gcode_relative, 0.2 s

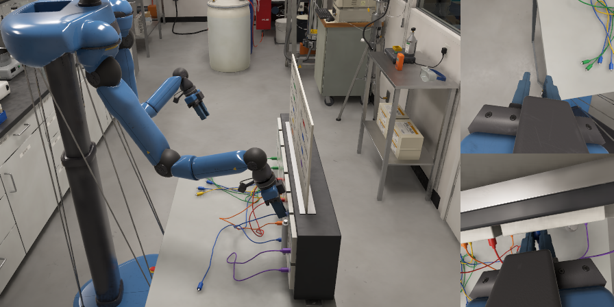R 627 -442 190, 39 -5 -92, -14 -99 -1, 13. L 405 353 203, 46 -20 -87, -42 -91 -1, 28. Base. Camera 367 -1627 1094, 7 87 -49, 100 -9 -3

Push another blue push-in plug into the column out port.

T1 G91 G1 X-3.9 Y0.8 Z-1.0 A0.0 B0.0 C0.2 S0.4
